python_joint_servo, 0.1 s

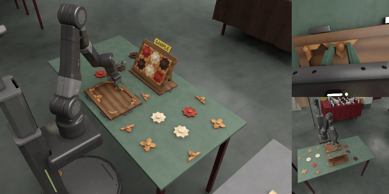R joints -32 34 116 -21 21 54, 447 138 33, 22 -1 -97, -5 -100 0, 28. Torso joints 433. Base. Camera -176 -945 1061, 46 58 -67, 79 -62 0
arm.servo_j([-0.560, 0.602, 2.017, -0.372, 0.360, 0.949])
arm.gripper.move(0.028)
torso.move(0.433)
base.move(0.000, 0.000, 0.000)

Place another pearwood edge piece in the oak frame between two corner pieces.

arm.servo_j([-0.558, 0.587, 2.012, -0.354, 0.378, 0.928])
